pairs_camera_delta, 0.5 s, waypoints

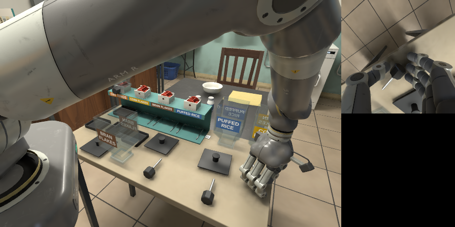R 294 216 608, -1 88 48, -90 20 -38, 37, tips 0 -31 176, 30 29 178, 0 30 178, -30 29 178. Base. Camera 512, 0 -88 -48

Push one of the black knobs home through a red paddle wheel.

position x=+0 y=+5 z=+1 rotation rx=+0.0 ry=+0.1 rz=-0.1 grip=-17 thumb thumb_x=+0 thumb_y=+11 thumb_z=+0 index index_x=+0 index_y=-12 index_z=+0 middle middle_x=+0 middle_y=-12 middle_z=+0 ring ring_x=+0 ring_y=-12 ring_z=+0 | base forward=+0 left=+0 turn_left=+0.0
